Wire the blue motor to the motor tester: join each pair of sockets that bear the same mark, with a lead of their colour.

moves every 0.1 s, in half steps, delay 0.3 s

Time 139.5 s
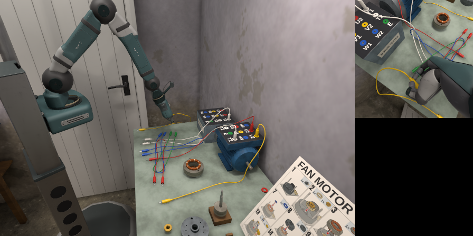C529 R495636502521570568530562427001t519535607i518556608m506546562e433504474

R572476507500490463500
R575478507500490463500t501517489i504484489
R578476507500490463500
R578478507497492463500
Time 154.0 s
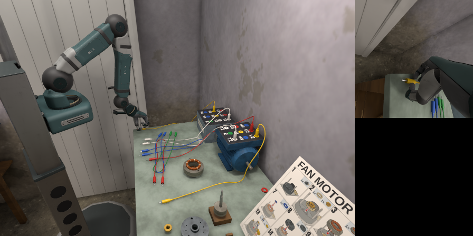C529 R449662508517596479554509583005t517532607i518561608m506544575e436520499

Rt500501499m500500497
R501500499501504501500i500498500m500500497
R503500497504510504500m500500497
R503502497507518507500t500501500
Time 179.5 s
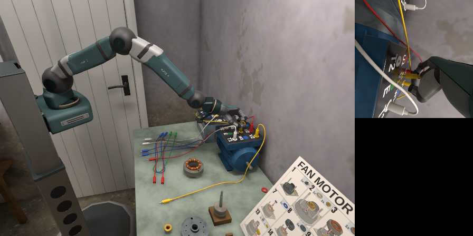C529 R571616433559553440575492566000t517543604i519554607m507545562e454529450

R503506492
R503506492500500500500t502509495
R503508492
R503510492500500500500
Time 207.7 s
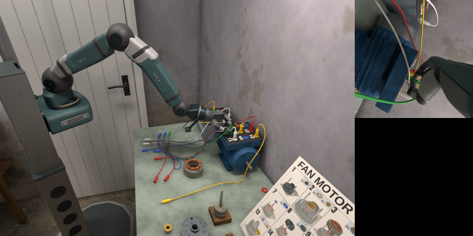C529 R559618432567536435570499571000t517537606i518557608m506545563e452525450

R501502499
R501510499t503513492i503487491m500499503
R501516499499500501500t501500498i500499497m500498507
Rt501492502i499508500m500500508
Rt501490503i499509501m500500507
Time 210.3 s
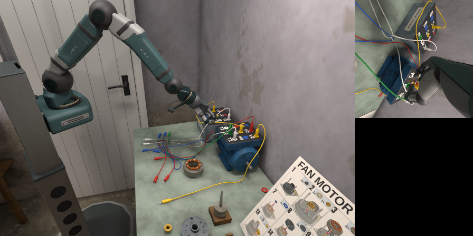C529 R537615441552558437550539577012t517528606i518566607m506544574e438506454

R465520504494488537500
R466520506494488537500
R466520506496488535500
R466518506496488535500
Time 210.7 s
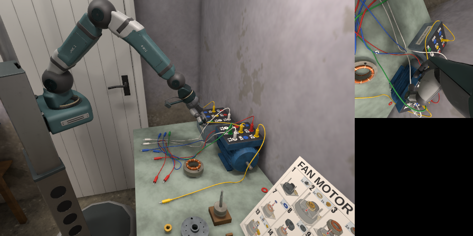C529 R529620442541567438530554578012t517528606i518566607m506544574e438506454

R465518504497488534500
R465520504499488535500
R466520503499486535500
R467520504499486535500
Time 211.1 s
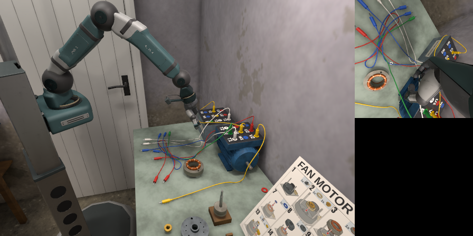C529 R521624443529574439508561579012t517528606i518566607m506544574e440509455

R466520506500486534500
R465522504501486535500
R465522504501486535500
R467520504501488535500
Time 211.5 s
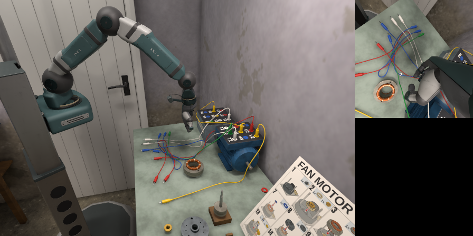C529 R512629444514580442481560578012t517528606i518566607m506544574e445514455

R466520506503488534500
R465522504504486535500
R465522504504486535500
R467522504504488535500
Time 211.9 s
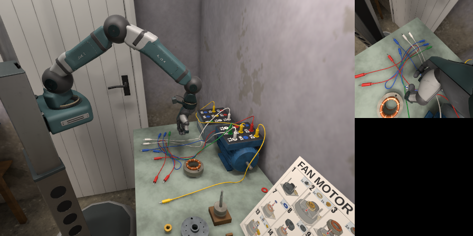C529 R504634445498583444458551576012t517528606i518566607m506544574e450521456

R466522506506488534500
R465522504507488535500
R465522504507488535500
R466522506507488535500
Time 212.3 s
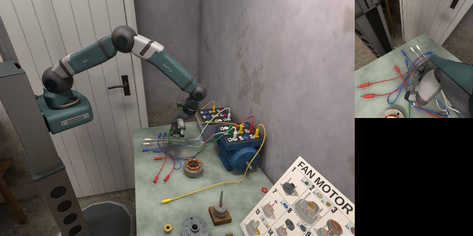C529 R496638446482582446440534572012t517528606i518566607m506544574e455531456

R466526506509490534500
R465540504509490534500
R469554503509490531500
R480562503507494521500
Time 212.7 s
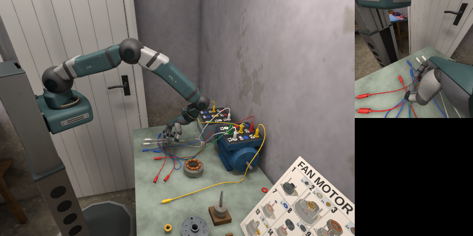C529 R489643447468580449429515569012t517528606i518566607m506544574e459543457

R492560503503498511500
R496536501
hold
hold
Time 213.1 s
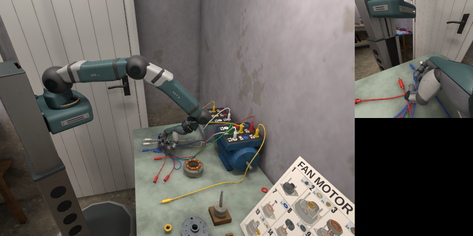C529 R484655448457576451425500566012t517528606i518566607m506544574e462559457

R500500500500500497500t500499500i500501500
R494500494503500492500
R486498489504500484500
R477498480506500475500
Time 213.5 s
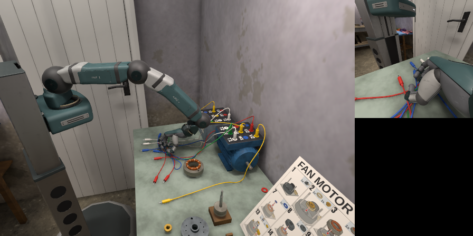C529 R484656448458576451425501566013t517527606i518566607m506544574e462560457

R472500472507500467500
R469500469508500463500
R470504470507498465500
R480516480504498476500
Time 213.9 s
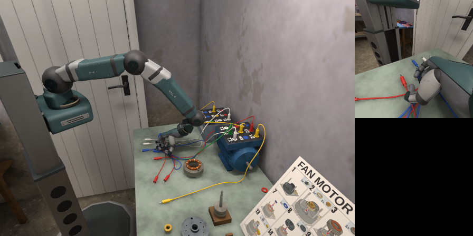C529 R480657444471584454425511566014t517527606i518567608m506544574e460545454

R491528492501500487500
R497530497
R499522499
hold
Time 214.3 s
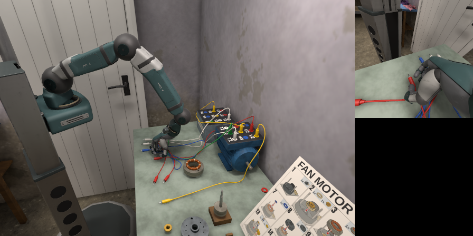C529 R476661440488589456428523566014t517527606i518567608m506544574e456535451

hold
hold
hold
Ri499501501
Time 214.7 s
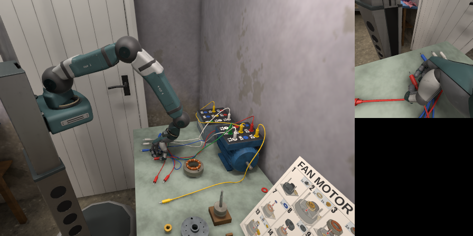C529 R476663440488589456428523566014t517527606i518567607m506544574e457537450

hold
Rt500505500i500496501
R501504504
Ri500495500
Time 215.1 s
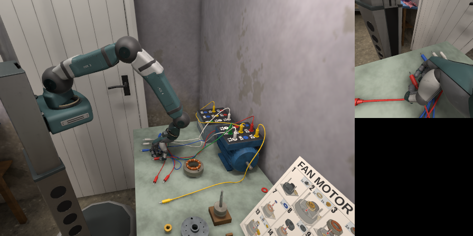C529 R476663440488589456428522566014t517527606i517567607m506544574e457537450

Ri501495500
Ri501495500
Rt500502500i500495500
Rt500500499i500498499
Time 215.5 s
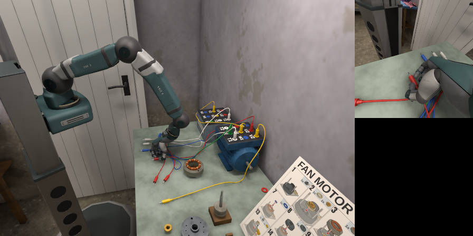C529 R476663440488589456428522566007t517532606i518563608m506544574e457537450

Rt501505497i501495497m500500498
Rt502509495i502491495m500500497
Rt502510495i502491495m500500497
R501502501t501506498i501493498m500500497
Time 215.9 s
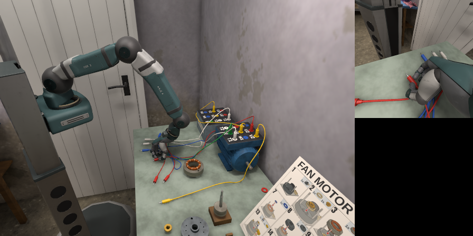C529 R476663440488589456428523566002t518533605i519558606m507544573e457537450

Rt500506498i500495498m500500497
Rt500505499i500496499m500500497
R501504501t501506497i501495498m500500497
Rt501507496i501494497m500500497
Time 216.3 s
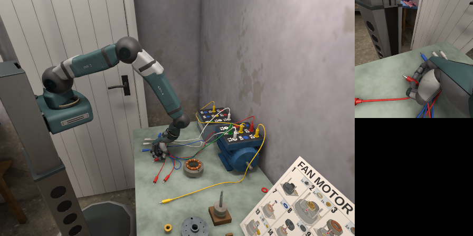C529 R476663440488589456428523566001t518534606i519557607m507544569e457537450

Rt501509495i502493496m500500497
Rt501510494i502491495m500500497
Rt501511494i502490495
Rm500501498
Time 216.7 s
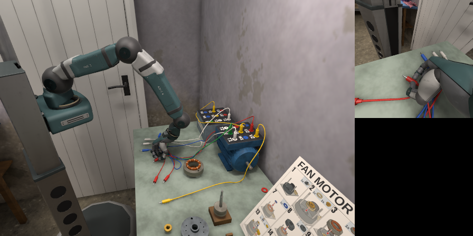C529 R476663440488589456428522566001t518535606i520557607m507544565e457537450

Rt501513494i500489494
hold
R500502503
hold
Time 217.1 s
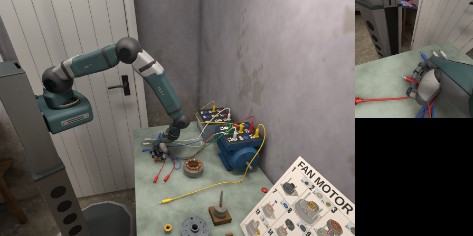C529 R476663440488589456428522566001t518535606i519557607m507545563e457537450

hold
R501484504500500497500
R504466507499502493500
R511456511493506482500t502511494i502490495
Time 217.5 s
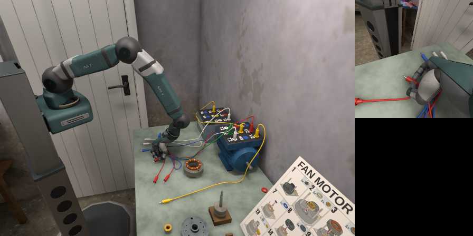C529 R476663440488589456428522566001t518535606i519557607m507545563e457537450

R518456516490510473500t501507496i501493497
R523464520489514469500t501505497i501495498
R526474520490514467500i501495497
R528478520493514467500
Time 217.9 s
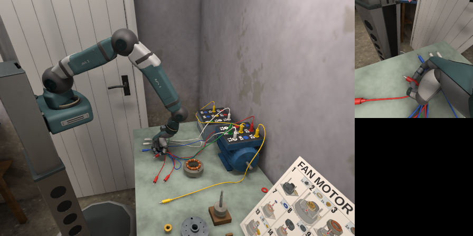C529 R479655442497588453434534567001t518535606i518557608m507545563e453527452

R534476523494514466500
R540474525496514465500
R542474528497514466500
R547474530500512466500
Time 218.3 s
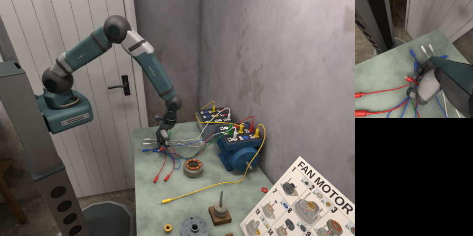C529 R487649447514583447455554571001t518535606i519557608m507545563e447517456

R550474532501512465500
R552472535503514466500
R555470538506514466500
R559470539506514466500
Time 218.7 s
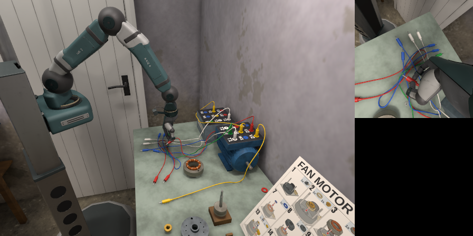C529 R496643452528578444474562574001t518535606i519557608m507545563e443511460

R561470541508512466500t500506497i501494497
R564470541510512467500
R565470545513512467500
R569468547514512466500
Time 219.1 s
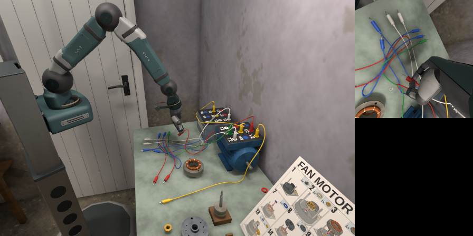C529 R511636461542572445500561579001t518535606i518557608m507545563e440509463

R569468547515512467500t500507496i501493496
R569468547517510469500t501509496i502491495
R571470545517510469500t501510495i502490494
R571474548520510469500t501509496i502492495
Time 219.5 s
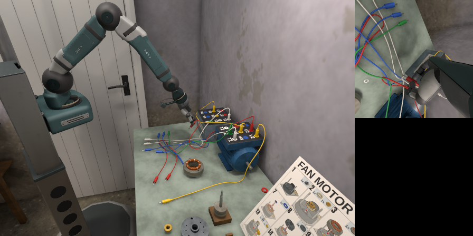C529 R525630470552567447519552583001t518535606i518557608m507545563e440509466

R572478549520508469500t501510495i502490494
R576484551520508469500t501511494i502489493
R579490551521506470500t501512493i502488492
R575496549521506473500
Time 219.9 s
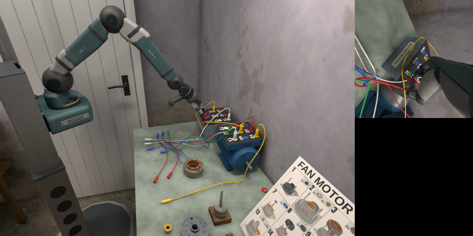C529 R543623481564560452537531587001t518535606i519557608m507545563e443513469

R571498548520506474500
R565500545521504476500
R561502541518504479500
R548502534514502483500
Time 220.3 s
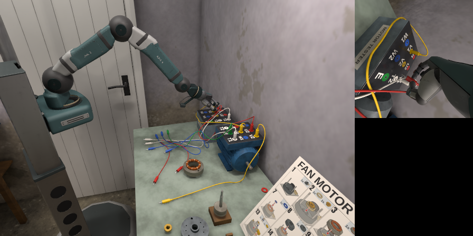C529 R557622489571555456545512589001t518535606i521557608m507545563e449523473

R534502525510500487500
R517500514506500492500t501510495i499489494
Rt501506497i499493496
hold
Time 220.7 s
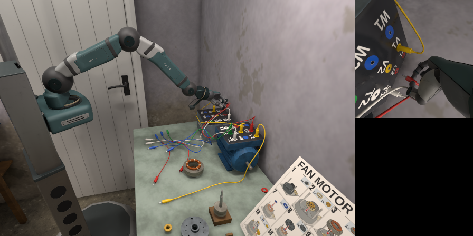C529 R569622497578550461547496588001t518535606i521557608m507545563e454533476

Rt500506497
hold
Ri500493496
hold
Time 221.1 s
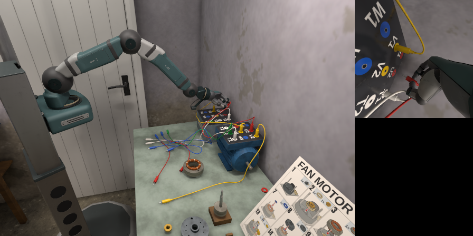C529 R569622497578549461547495588001t518535606i520557608m507545563e454534476

hold
hold
hold
hold
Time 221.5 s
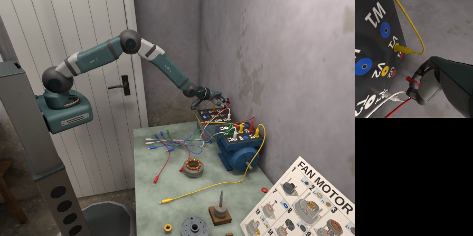C529 R569622497578549461547495588001t518535606i518557608m507545563e454534476

hold
hold
R500502500499500501500
R500510500494498506500
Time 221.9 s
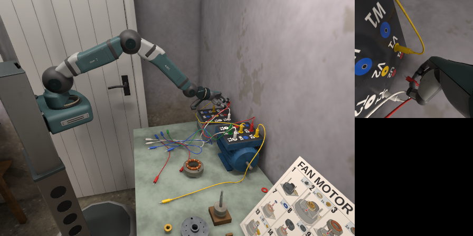C529 R569622497578549461547495588001t518535606i518557608m507545563e454534476

R500518500489496509500
R499526499489496509500
R497528500493498507500
R499522501496498504500
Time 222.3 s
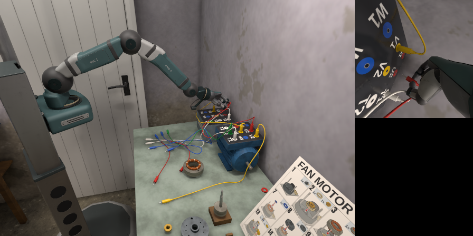C529 R569624497577550460546500589001t518535606i518557608m507545563e454535476

R500512500
R500506500
hold
Rt501508497i502492496
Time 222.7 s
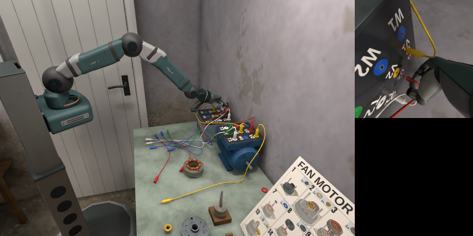C529 R569629497576551459544505589001t518535606i518557608m507545563e455537476

Rt501509496i502491495
Rt501510495i502490494
Rt502511494i502489493
Rt502513493i502487492
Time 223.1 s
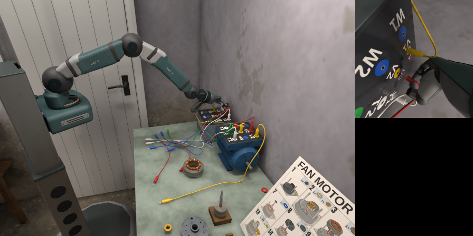C529 R569629497576551459544505589001t518535606i519557608m507545563e455537476

hold
hold
Ri501486491
hold
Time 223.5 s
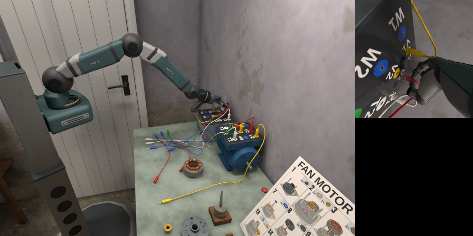C529 R569629497576551459545505589000t517536606i520557609m507545563e455537476

hold
hold
R499502501t503515492i503485490
R496502501t503513493i503487492
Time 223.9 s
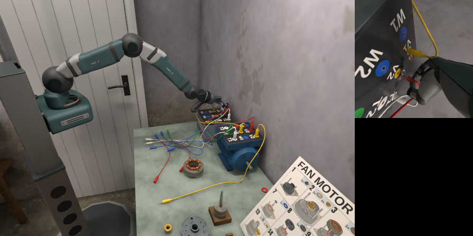C529 R569629497576551459545505589000t517536606i518557609m507545563e455537476

R493504501t502511494i502488493
R492506503t503514492i503486491
R493510504t503516491i504484489
R494514503t503518489i504482487
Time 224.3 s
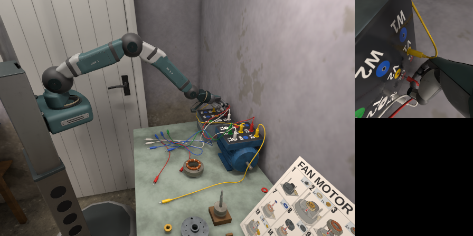C529 R568629497576551460544505589000t517536606i518557609m507545563e455537476

R496520501t504520488i505480486
R497524500t504522486i505478484
R499522499
R499524499
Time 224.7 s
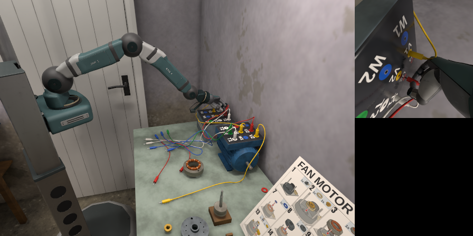C529 R567630498576551460544504590000t516536606i518557609m507545563e455537477

hold
hold
hold
hold
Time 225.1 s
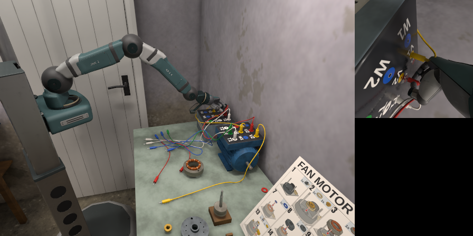C529 R567631498576551460544504590000t514536606i518557609m507545563e456538477

hold
hold
R501520496
R501522496
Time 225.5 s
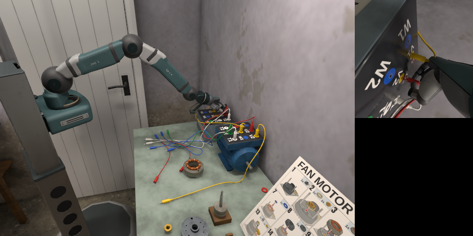C529 R567631498576552460544504590000t514536606i518557609m507545563e456538477

hold
R501524496
hold
hold
hold
